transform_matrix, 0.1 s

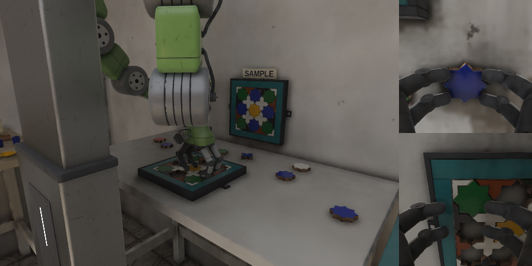R 229 -80 45, 0 0 -100, -2 100 0, 46, tips 18 -31 130, 18 31 130, -18 31 131, -18 -31 131. L 487 170 8, 0 0 -100, 0 100 0, 38, tips 18 27 130, 18 -27 130, -18 -27 130, -18 26 130. Base. Camera -309 -590 362, 70 66 -25, 68 -73 -1
right matrix: -1.000 -0.016 -0.001 0.229 -0.016 1.000 0.003 -0.080 0.001 0.003 -1.000 0.045; gripper: 0.046; thumb: 0.018 -0.031 0.130; index: 0.018 0.031 0.130; middle: -0.018 0.031 0.131; ring: -0.018 -0.031 0.131
left matrix: -1.000 -0.004 0.004 0.487 -0.004 1.000 -0.002 0.170 -0.004 -0.002 -1.000 0.008; gripper: 0.038; thumb: 0.018 0.027 0.130; index: 0.018 -0.027 0.130; middle: -0.018 -0.027 0.130; ring: -0.018 0.026 0.130
base: 0.000 0.000 0.000

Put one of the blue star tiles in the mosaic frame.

right matrix: -0.997 -0.078 0.000 0.265 -0.078 0.997 -0.001 -0.107 0.000 -0.001 -1.000 0.058; gripper: 0.047; thumb: 0.018 -0.031 0.131; index: 0.018 0.032 0.130; middle: -0.018 0.032 0.131; ring: -0.018 -0.032 0.131
left matrix: -1.000 -0.004 0.004 0.487 -0.004 1.000 -0.002 0.170 -0.004 -0.002 -1.000 0.011; gripper: 0.023; thumb: 0.018 0.025 0.129; index: 0.018 -0.023 0.129; middle: -0.018 -0.023 0.129; ring: -0.018 0.023 0.129
